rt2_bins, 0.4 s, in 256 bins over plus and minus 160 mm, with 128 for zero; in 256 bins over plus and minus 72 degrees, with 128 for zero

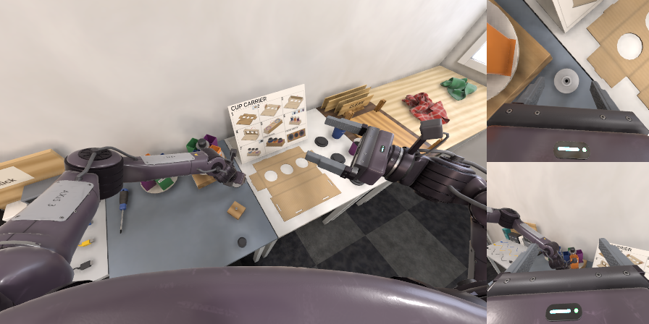R 401 -177 495, 55 83 -7, 83 -55 4, 110. L 557 30 63, 40 -16 -90, -36 -93 0, 82. Base. Camera 128 -2 791, 58 -1 -81, -1 -100 0

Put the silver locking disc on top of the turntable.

0 128 128 128 128 128 128 0 128 130 127 128 128 128 64 128 128 128
